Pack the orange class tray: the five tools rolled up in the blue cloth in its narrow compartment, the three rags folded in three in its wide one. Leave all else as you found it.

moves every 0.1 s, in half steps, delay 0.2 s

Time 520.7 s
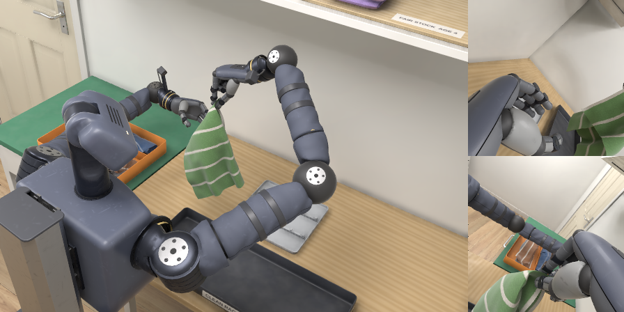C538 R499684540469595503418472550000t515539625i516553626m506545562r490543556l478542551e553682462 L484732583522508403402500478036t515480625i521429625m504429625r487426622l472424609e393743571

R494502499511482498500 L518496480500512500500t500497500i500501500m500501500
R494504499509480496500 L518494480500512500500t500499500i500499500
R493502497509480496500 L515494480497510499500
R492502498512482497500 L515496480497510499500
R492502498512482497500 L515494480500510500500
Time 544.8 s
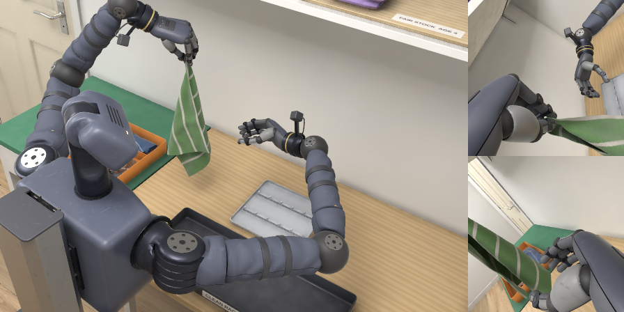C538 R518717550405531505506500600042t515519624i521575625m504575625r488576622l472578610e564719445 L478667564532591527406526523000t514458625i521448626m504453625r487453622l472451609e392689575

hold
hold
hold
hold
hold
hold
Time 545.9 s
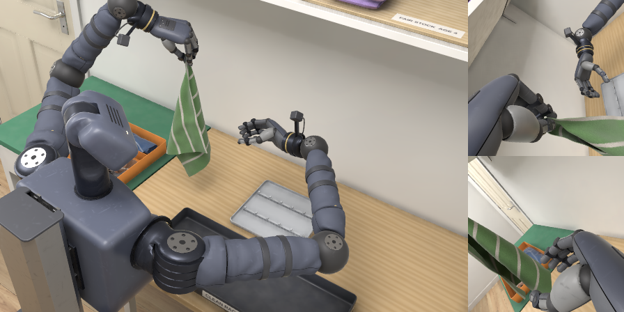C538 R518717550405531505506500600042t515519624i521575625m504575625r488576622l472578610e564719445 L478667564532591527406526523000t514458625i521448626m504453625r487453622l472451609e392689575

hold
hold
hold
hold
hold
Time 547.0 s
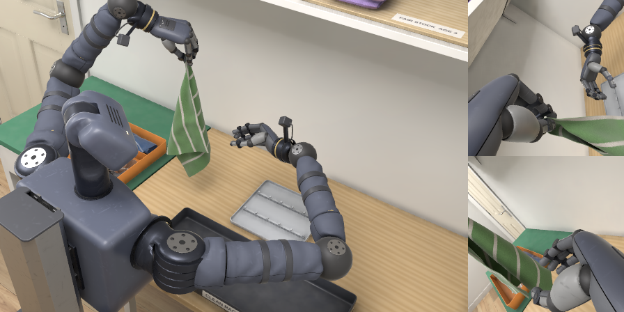C538 R512720549407532516517501598032t515523624i521570625m504571625r488571622l472575610e565718440 L478667564532591527406526523000t514458625i521448626m504453625r487453622l472451609e392689575

R467516491499520498500t500505499i500497500l500498500
R467516491499518498500t501511497i500494499m500497499
R471514493499516498500t500501500i500499500m500500501e497428499
R472510495500512500500t500496501i500502500m500500501e491410511
R475508495500510500500t499492502i500504501m500500501
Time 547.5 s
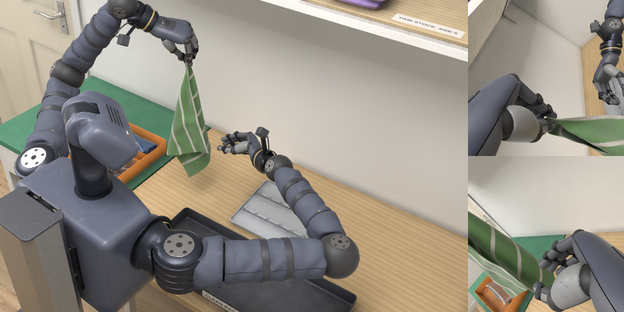C538 R504725548412534533535500594018t516533623i521564625m504568624r488569622l472571610e566709434 L478667564532591527406526523000t514458625i521448626m504453625r487453622l472451609e392689575

R483510497499508498500
R487510502
R483510507
R482510510500500500500
R482508510
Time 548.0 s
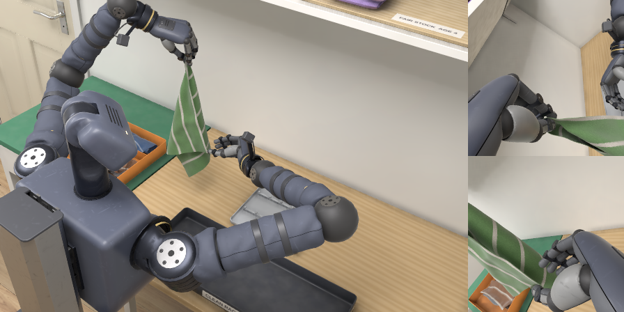C538 R498727547414534538541500591027t515526624i521568625m504568626r488569622l472571610e562686439 L478667564532591527406526523000t514458625i521448626m504453625r487453622l472451609e392689575

R481506508
R480506506
R481508508
R481508508
R482508510
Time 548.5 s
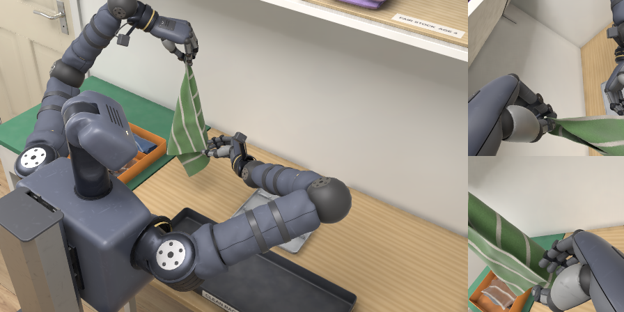C538 R493729550414534538541500591027t515526624i521568625m504568626r488569622l472571610e558680446 L478667564532591527406526523000t514458625i521448626m504453625r487453622l472451609e392689575

R487506506
hold
hold
hold
hold
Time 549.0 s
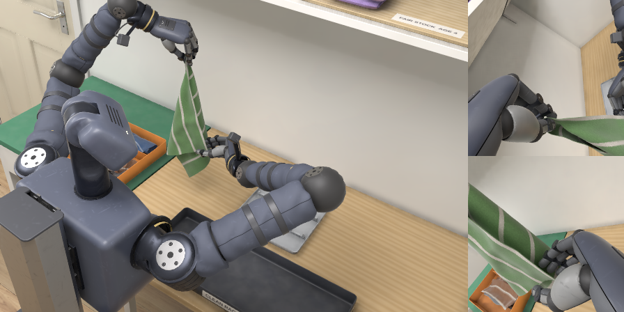C538 R490731551414534539541500591027t515526624i521568625m504568626r488569622l472571610e556677451 L478667564532591527406526523000t514458625i521448626m504453625r487453622l472451609e392689575

hold
Rt500505500i500495500m500494500r500494500l500494500
hold
Rt500505500i500494500m500494500r500494500l500494499
Rt500504500i500494500m500494500r500494500l501493499
Rt500504500i500494500m500494500r500494500
Rt500504500i500494500m500494500r500494500l500495500
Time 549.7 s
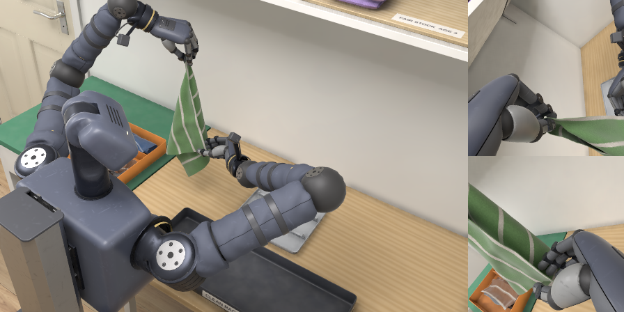C538 R490731551414534539541500591017t515530624i521563626m504562626r488563622l472565610e556677451 L478667564532591527406526523000t514458625i521448626m504453625r487453622l472451609e392689575

Rt500504500i500494500m500494500r500494500l500496500
Rt500504500i500494500m500494500r500494500l500496500
Rt500504500i500494499m500494499r500494500l500495500
Rt500505500i500493499m500494499r500494499l500496500
Rt500505500m500495500r500495499l500496500
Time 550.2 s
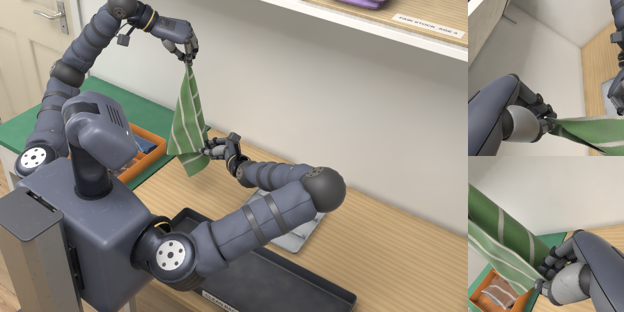C538 R490731551414534539541500591003t515536624i521554626m504553626r488554622l472557609e556677451 L478667564532591527406526523000t514458625i521448626m504453625r487453622l472451609e392689575

Rt500506500i500495499l500495500
Rt500508499
Rt501513496i499493498m501496498
Rt502525490i498487495m501492496
Rt504536482i497480491m501489494
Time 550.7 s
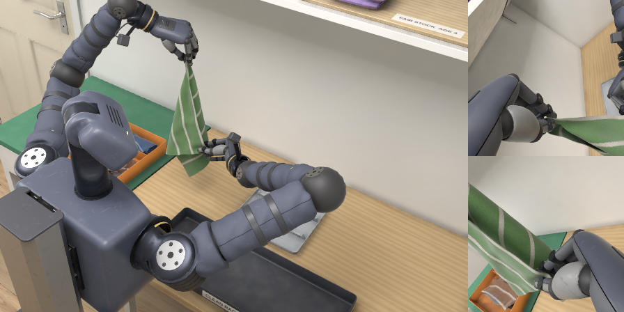C538 R490731551414534539541500591000t515538626i522551626m504549627r488547621l472550609e556677451 L478667564532591527406526523000t514458625i521448626m504453625r487453622l472451609e392689575

Rt504536482
hold
Rm500489494
hold
hold
hold
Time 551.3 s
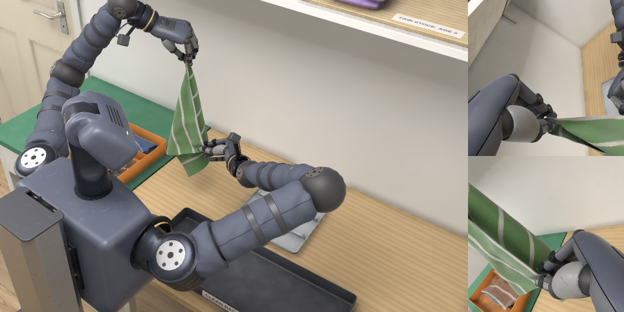C538 R490731551414534539541500591000t516540625i522550626m505548627r488547621l472550609e556677451 L478667564532591527406526523000t514458625i521448626m504453625r487453622l472451609e392689575

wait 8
R502482506495502493500 L485498510498492501500
R505464511491504484500 L471496522494486502500
R503458512489504481500 L465494527494484502500
R503460512490504482500 L463494528494484502500
R507460514490504482500 L468494527492482503500
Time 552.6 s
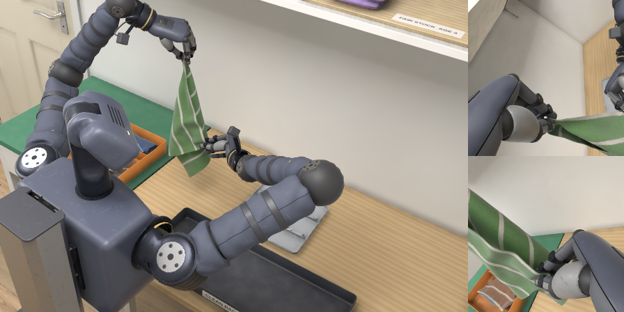C538 R491727553417540539542501591000t516540625i522550626m507548627r488547621l472550609e552670451 L476667567530592527405526517000t514458625i521448626m504453625r487453622l472451609e390688575

R509460513490504482500 L471496525492482503500
R508468509489504481500 L475506527494482502500
R509476506490506478500 L479514529494482502500
R509480506490506478500 L483518531492482503500
R507480507489504481500 L483518531492482503500
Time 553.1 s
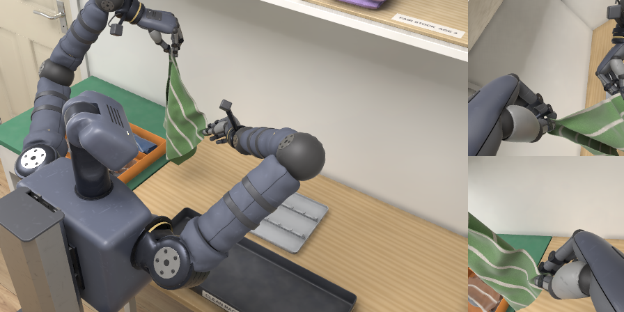C538 R493718556426557537546502589000t516540625i522550626m507548626r488547621l472550609e540654450 L467666574524594525403525500000t514458625i521448626m504454625r487453622l472451609e384688575

R509480506489504481500 L484518530492482503500
R511480505489504481500 L484518530492482503500
R509480506488504479500e467478501 L483518531492480503500
R507482507488506479500e475484503 L483518531492480503500
R509484506489506481500 L489524530492482503500
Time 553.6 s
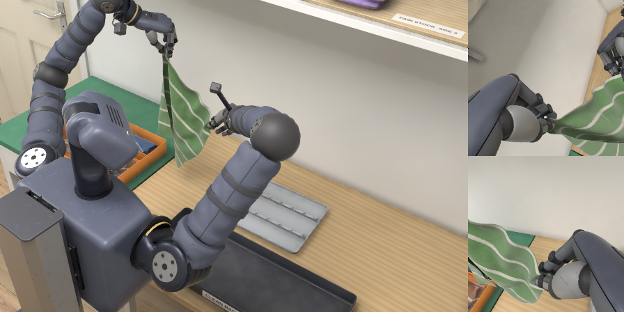C538 R496713557441573533550501587000t516541625i522550626m507548626r488547621l472550609e527643450 L462671582518596522404522482000t514458625i521447626m504454625r487453622l472451609e380691575

R509488506490504482500 L496532527492482503500
R509490506490504482500e487496509 L498536526494482502500
R509492506489504481500e492500510 L496536527494484502500
R510492508489504481500e493502512 L496536527494484502500e484510499
R507490507489504481500e495502513 L496538527491482501500
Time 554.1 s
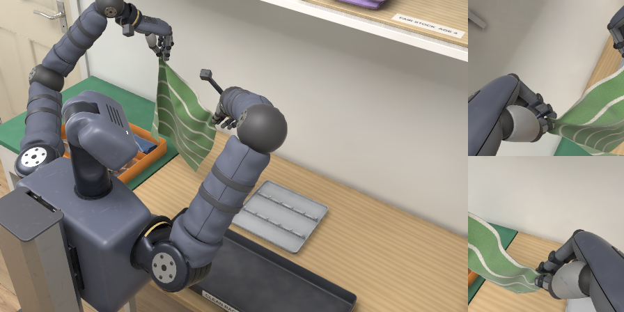C538 R499710559456586527554500584000t516541625i522550626m507548626r488547621l472550609e521640451 L459679590512598517409518463000t514457625i521447626m504454625r487453622l472451609e376694575

R509490506489504481500e497504514 L498536526491482501500i497523490
R510492508492504481500e497504517 L498536526494482502500
R510494508491504484500e495504518 L503536522494484502500
R507496507491504484500e492502517 L508538519494486502500m501509495
R506498505491502484500e490502517 L509538516494486502500
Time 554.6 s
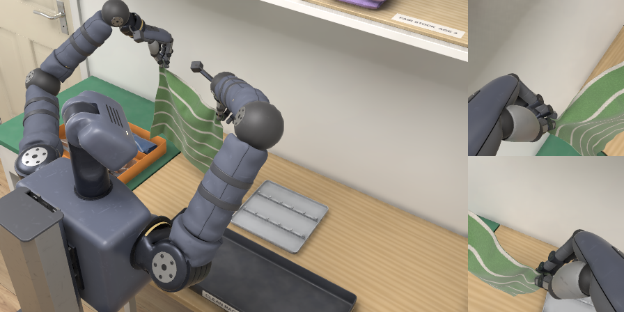C538 R503708560474594520557498582000t516541625i522550626m507548626r488547621l472550609e520641455 L458689597508599512416513448000t514457625i522448626m504454625r487453622l472451609e373697575

R506498505493502486500e490502517 L510538515495486503500
R509496506493504486500e491504518 L510536515494486502500
R509496506491504484500e492504520 L511536517496486501500
R509498506491502484500e490504521 L510538518494486502500
R507498507494502487500e491504518 L509536516494488502500
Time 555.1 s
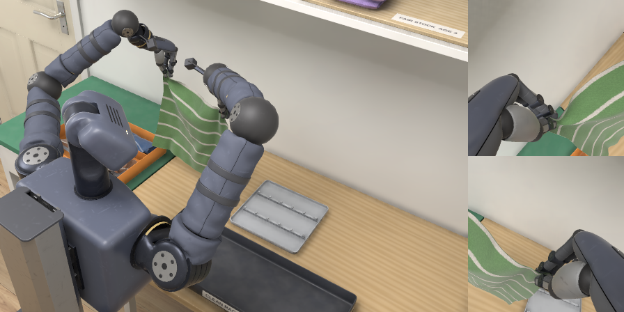C538 R505707562488598513559496580000t517541625i522550626m507548626r488547621l472550609e518642459 L460699602505600507423508437000t516458625i523448626m507453626r487453622l472451609e374700575

R503498505495502493500e493504512 L506522508
Re496502505 L501508502500498500500
R501500497 L501498497
hold
hold
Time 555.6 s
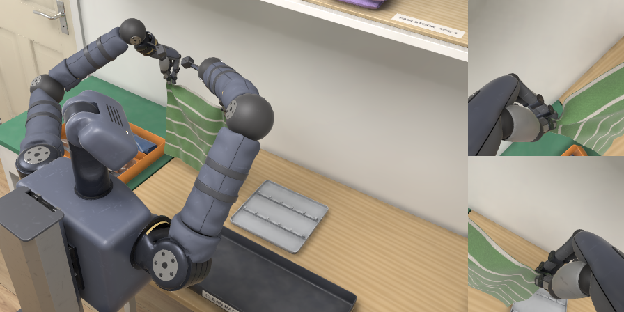C538 R507707563497600508560495579000t517541625i522550626m507548626r488547621l472550609e516643463 L462707605504600503429505430000t516458625i523448626m507453626r487453622l472451609e375703576

hold
hold
hold
hold
hold
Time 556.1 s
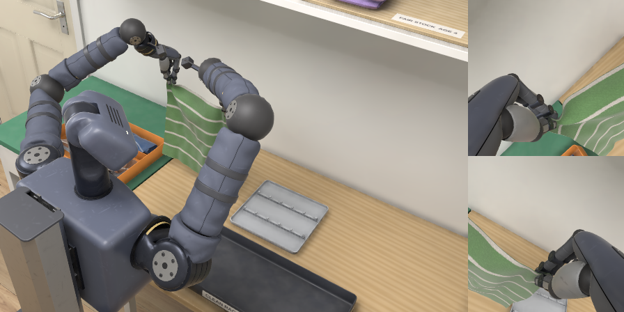C538 R507707563497600508560495580000t517541625i522550626m507548626r488547621l472550609e516643463 L462707605504600504429505430000t516458625i523448626m507453626r487453622l472451609e375703576

hold
hold
hold
hold
hold
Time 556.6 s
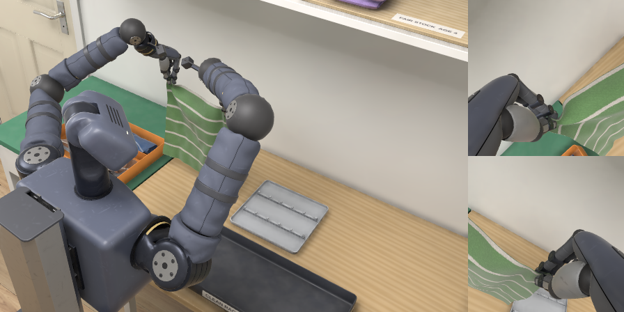C538 R507707563497600508560495580000t517541625i522550626m507548626r488547621l472550609e516643463 L462707605504600504429505430000t516458625i523448626m507453626r487453622l472451609e375703576

hold
hold
hold
hold
hold
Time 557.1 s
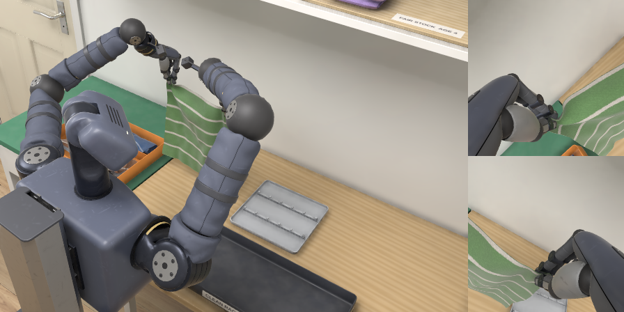C538 R507707563497600508560495580000t517541625i522550626m507548626r488547621l472550609e516643463 L462707605504600504429505430000t516458625i523448626m507453626r487453622l472451609e375703576

hold
hold
hold
hold
hold
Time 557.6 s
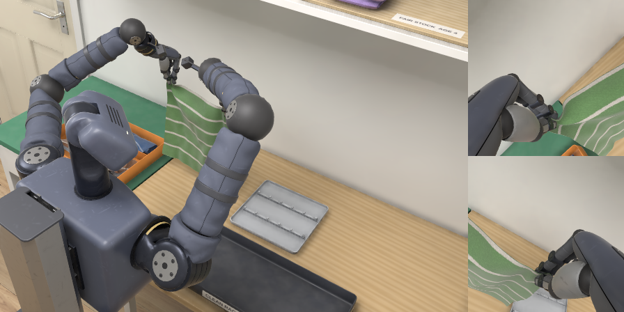C538 R507707563497600508560495580000t517541625i522550626m507548626r488547621l472550609e516643463 L462707605504600504429505430000t516458625i523448626m507453626r487453622l472451609e375703576

hold
B500500504
B500500514
B500500528
R496498501499500498500 L494500502 B500500542
R494498502 L492500503500498500500 B500500554
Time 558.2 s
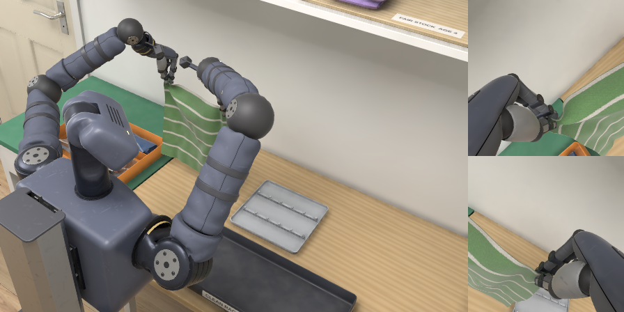C538 R505707565497600508558495581000t517541625i522550626m507548626r488547621l472550609e516643464 L458707605504600504430505428000t516458625i523448626m507453626r487453622l472451609e373703575

B500500563
B500500569
R500500500 B500500573
L499498498 B500500574
R497500499 B500500572
